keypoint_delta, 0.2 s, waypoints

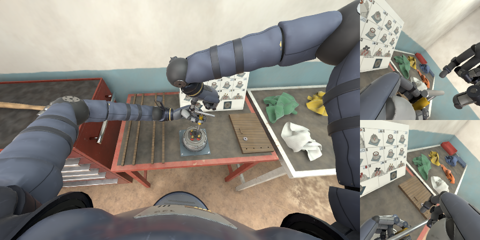R 92 400 345, 0 100 -1, 93 0 36, 47, tips 15 4 123, 15 89 124, 6 44 74, -10 41 66, -22 39 60. L 99 474 338, 76 0 -65, -65 0 -76, 5, tips 15 -38 125, 21 -57 125, 4 -57 126, -9 -31 82, -21 -39 59. Base. Camera 1475, 0 82 58, 100 0 0

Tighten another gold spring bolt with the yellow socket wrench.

R501500498519501482480500524t499500500i500500500m500500500r500500500l500500500 L501499499502501504496501498t500499500i500500501m500500500r500500500l499500499 B500500500
